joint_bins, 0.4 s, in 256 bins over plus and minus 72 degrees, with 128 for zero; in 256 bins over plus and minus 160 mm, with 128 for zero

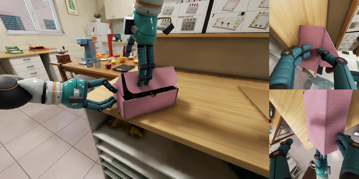R joints 96 54 -83 110 -110 71 71, 513 -94 984, 44 7 -90, -88 -17 -44, 121, tips 0 -69 146, 12 69 146, -12 69 146. L joints 54 46 -64 93 -65 15 -56, 513 -12 884, 34 -87 -35, 13 -32 94, 17, tips 0 16 145, 12 -18 147, -12 -18 147. Torso joints 484. Base. Head -13 28. Camera 196 -20 1068, 86 -20 -47, -23 -97 0

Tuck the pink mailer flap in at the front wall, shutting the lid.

126 126 127 125 120 125 129 241 128 128 128 128 128 128 128 127 129 128 128 128 128 128 128 128 7 128 129 128 128 128 128 128 128 128 128 128 128 128 128 128
